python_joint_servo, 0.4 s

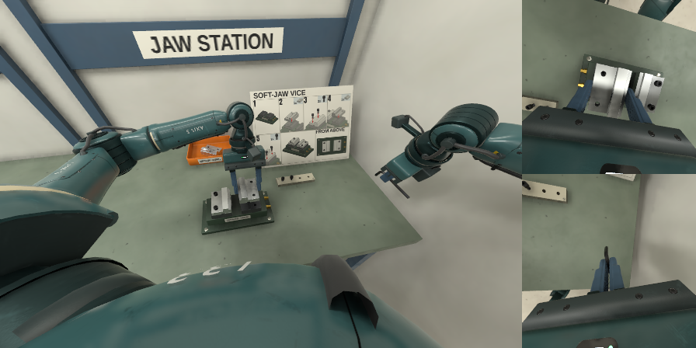R joints 89 46 -88 105 -109 78 11, 530 -185 175, 37 3 -93, 71 -65 26, 5. L joints 66 46 -68 101 -86 100 -95, 405 182 116, -29 -17 -94, -51 86 0, 58. Torso joints 392. Base. Head 20 46. Camera 105 28 521, 65 24 -72, 35 -94 0
right.servo_j([1.548, 0.802, -1.539, 1.830, -1.897, 1.365, 0.189])
right.gripper.move(0.005)
left.servo_j([1.149, 0.794, -1.184, 1.760, -1.496, 1.741, -1.657])
left.gripper.move(0.058)
torso.move(0.392)
base.move(0.000, 0.000, 0.000)
head.move(0.353, 0.803)

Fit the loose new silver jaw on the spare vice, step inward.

right.gripper.move(0.000)
left.servo_j([1.125, 0.792, -1.196, 1.751, -1.522, 1.715, -1.672])
left.gripper.move(0.048)
